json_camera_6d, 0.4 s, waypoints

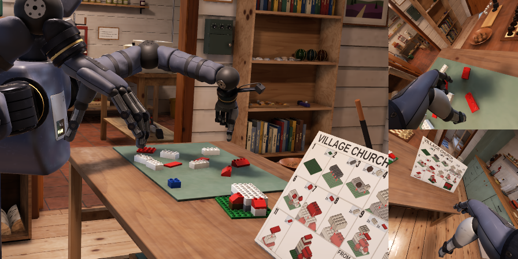R -144 12 869, -5 98 19, 100 6 -1, 96, tips 15 -12 123, 21 106 124, 4 106 125, -13 107 122, -28 104 102. L 119 17 1772, -6 98 19, -12 18 -98, 58, tips 15 3 124, 15 -96 126, 6 -44 74, -10 -40 66, -21 -39 60. Base. Camera 1295, 5 -98 -19
{"right": {"position": [-0.144, 0.012, 0.869], "rotation": [0.024, -0.192, 0.981, 0.998, 0.058, -0.013], "gripper": 0.096, "thumb": [0.015, -0.012, 0.123], "index": [0.021, 0.106, 0.124], "middle": [0.004, 0.106, 0.125], "ring": [-0.013, 0.107, 0.122], "little": [-0.028, 0.104, 0.102]}, "left": {"position": [0.119, 0.017, 1.772], "rotation": [0.992, 0.076, -0.104, -0.116, 0.182, -0.976], "gripper": 0.058, "thumb": [0.015, 0.003, 0.124], "index": [0.015, -0.096, 0.126], "middle": [0.006, -0.044, 0.074], "ring": [-0.010, -0.040, 0.066], "little": [-0.021, -0.039, 0.060]}, "base": [0.000, 0.000, 0.000]}

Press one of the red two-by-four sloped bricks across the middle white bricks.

{"right": {"position": [-0.144, 0.012, 0.870], "rotation": [0.024, -0.192, 0.981, 0.998, 0.058, -0.013], "gripper": 0.096, "thumb": [0.015, -0.012, 0.123], "index": [0.021, 0.106, 0.124], "middle": [0.004, 0.106, 0.125], "ring": [-0.013, 0.107, 0.122], "little": [-0.028, 0.104, 0.102]}, "left": {"position": [0.115, 0.102, 1.789], "rotation": [0.992, 0.074, -0.106, -0.118, 0.181, -0.976], "gripper": 0.058, "thumb": [0.015, 0.003, 0.124], "index": [0.015, -0.096, 0.126], "middle": [0.006, -0.044, 0.074], "ring": [-0.010, -0.040, 0.066], "little": [-0.021, -0.039, 0.060]}, "base": [0.000, 0.000, 0.000]}
